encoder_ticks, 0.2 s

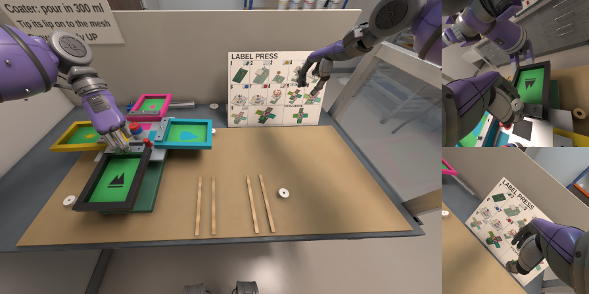R joints 142 58 -110 86 94 -54 14, 618 -304 229, 0 0 -100, 97 25 0, 39, tips 15 20 124, 24 73 125, 6 74 125, -10 40 66. L joints 134 51 -113 80 133 -97 -118, 462 265 154, 0 1 -100, 81 59 1, 29, tips 15 -26 124, 24 -69 125, 6 -70 126, -10 -43 56. Torso joints 391. Base. Head -2 50. Camera 177 -3 466, 65 -3 -76, -4 -100 0
3669,2713,791,3030,3115,1433,2204,39,15,20,124,24,73,125,6,74,125,-10,40,66,3568,2624,761,2963,3566,942,710,29,15,-26,124,24,-69,125,6,-70,126,-10,-43,56,391,0,0,2048,2020,2614

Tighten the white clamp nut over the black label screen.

3672,2714,792,3031,3115,1430,2204,39,15,19,124,24,73,125,6,74,125,-10,40,66,3586,2731,765,3046,3591,1105,965,29,15,-26,125,24,-69,125,6,-70,126,-10,-42,56,389,0,0,2048,2019,2614
